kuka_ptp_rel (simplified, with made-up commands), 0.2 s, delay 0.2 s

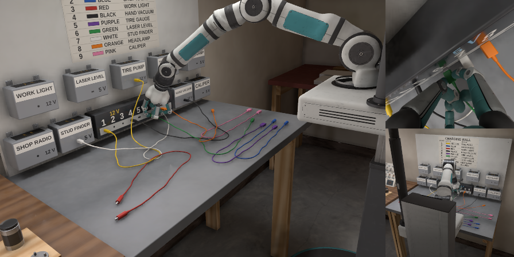R joints -17 60 67 -20 25 -147, 834 196 76, 51 0 -86, -86 -1 -51, 39, tips 0 28 100, 15 0 145, 16 22 109, -16 22 108, -14 0 145. Torso joints 752. Base. Camera -194 1128 526, 60 -71 -36, -77 -63 -5

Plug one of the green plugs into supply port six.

PTP_REL {A1 0.54, A2 0.31, A3 -0.68, A4 3.17, A5 -0.14, A6 -5.01}
GRIP(38.9)
